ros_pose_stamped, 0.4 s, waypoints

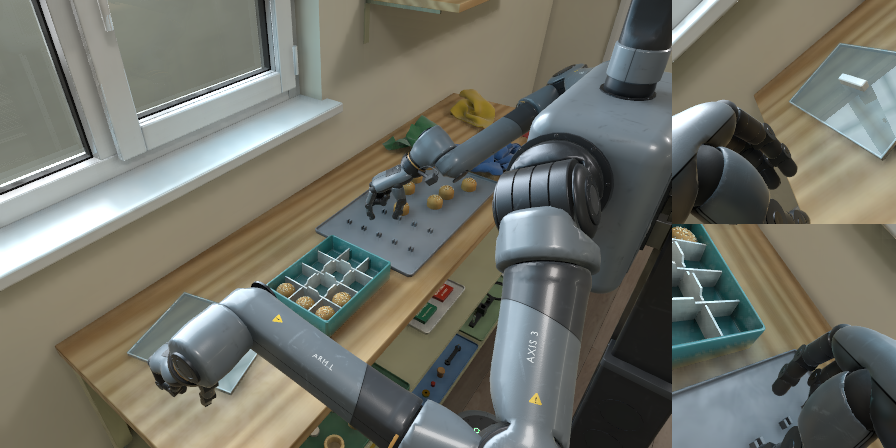R 506 -109 96, 2 1 -100, 85 53 2, 26, tips 16 17 124, 26 76 125, 6 44 75, -13 40 66. L 399 540 168, 0 0 -100, -100 0 0, 29, tips 17 -24 123, 26 -70 125, 6 -70 124, -13 -40 67. Base. Camera -57 740 801, 52 -62 -59, -77 -64 -1
right_pose: {position: {x: 0.5055, y: -0.1087, z: 0.0959}, orientation: {x: 0.483, y: 0.876, z: 0.008, w: 0.008}}
right_gripper: {position: 0.0262}
right_thumb: {thumb_x: 0.0165, thumb_y: 0.0170, thumb_z: 0.1238}
right_index: {index_x: 0.0261, index_y: 0.0756, index_z: 0.1253}
right_middle: {middle_x: 0.0056, middle_y: 0.0439, middle_z: 0.0745}
right_ring: {ring_x: -0.0131, ring_y: 0.0399, ring_z: 0.0663}
left_pose: {position: {x: 0.3993, y: 0.5395, z: 0.1681}, orientation: {x: 0.707, y: -0.707, z: 0.000, w: 0.000}}
left_gripper: {position: 0.0291}
left_thumb: {thumb_x: 0.0170, thumb_y: -0.0243, thumb_z: 0.1233}
left_index: {index_x: 0.0256, index_y: -0.0700, index_z: 0.1248}
left_middle: {middle_x: 0.0056, middle_y: -0.0697, middle_z: 0.1243}
left_ring: {ring_x: -0.0131, ring_y: -0.0404, ring_z: 0.0669}
base: {forward: 0.0000, left: 0.0000, turn_left: 0.000}

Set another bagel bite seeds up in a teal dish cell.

right_pose: {position: {x: 0.5450, y: -0.2605, z: 0.0890}, orientation: {x: 0.541, y: 0.841, z: 0.001, w: 0.001}}
right_gripper: {position: 0.0257}
right_thumb: {thumb_x: 0.0166, thumb_y: 0.0169, thumb_z: 0.1238}
right_index: {index_x: 0.0259, index_y: 0.0757, index_z: 0.1253}
right_middle: {middle_x: 0.0056, middle_y: 0.0439, middle_z: 0.0746}
right_ring: {ring_x: -0.0133, ring_y: 0.0399, ring_z: 0.0664}
left_pose: {position: {x: 0.3994, y: 0.5397, z: 0.1680}, orientation: {x: 0.707, y: -0.707, z: 0.000, w: 0.000}}
left_gripper: {position: 0.0293}
left_thumb: {thumb_x: 0.0171, thumb_y: -0.0240, thumb_z: 0.1233}
left_index: {index_x: 0.0255, index_y: -0.0699, index_z: 0.1241}
left_middle: {middle_x: 0.0056, middle_y: -0.0695, middle_z: 0.1244}
left_ring: {ring_x: -0.0131, ring_y: -0.0404, ring_z: 0.0671}
